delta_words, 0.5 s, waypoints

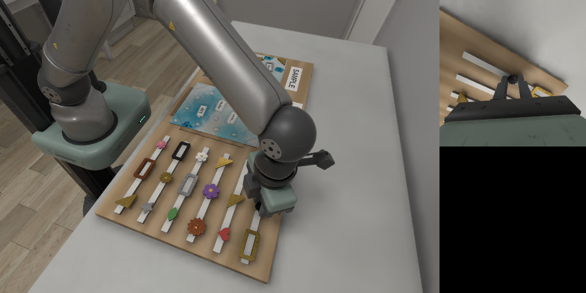R 94 464 217, 0 100 0, 26 0 -97, 23. Camera 503, 1 78 63, 100 -1 0

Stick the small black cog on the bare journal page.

R left 6 up 19 away 35 ccw 1 close 6
